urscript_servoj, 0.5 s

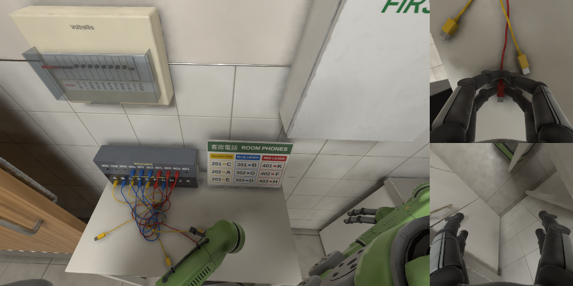R joints 66 -8 48 78 109 161 3, 242 -562 980, 0 0 -100, 77 64 0, 126, tips 18 -74 147, 18 74 147, -18 74 147, -18 -74 147. L joints -56 -31 49 78 115 131 -23, 291 11 863, 16 29 -95, 88 -48 0, 0, tips 18 6 142, 18 -4 142, -18 -13 146, -18 12 146. Torso joints 812. Base. Camera 109 -11 1657, 66 -7 -75, -11 -99 0
servoj([1.1556, -0.1483, 0.8327, 1.3643, 1.8974, 2.8107, 0.0441]) # right
rq_move(0) # right
set_thumb([0.018, -0.074, 0.147]) # right
set_index([0.018, 0.074, 0.147]) # right
set_middle([-0.018, 0.074, 0.147]) # right
set_ring([-0.018, -0.074, 0.147]) # right
servoj([-0.9835, -0.5342, 0.8552, 1.3536, 2.0022, 2.2945, -0.4063]) # left
rq_move(255) # left
set_thumb([0.018, 0.006, 0.142]) # left
set_index([0.018, -0.004, 0.142]) # left
set_middle([-0.018, -0.013, 0.146]) # left
set_ring([-0.018, 0.012, 0.146]) # left
set_torso([0.812])
set_base([0.000, 0.000, 0.0000])

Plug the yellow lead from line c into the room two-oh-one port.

set_thumb([0.018, 0.001, 0.140]) # left
set_index([0.018, 0.004, 0.138]) # left
set_middle([-0.018, 0.006, 0.138]) # left
set_ring([-0.018, -0.007, 0.137]) # left
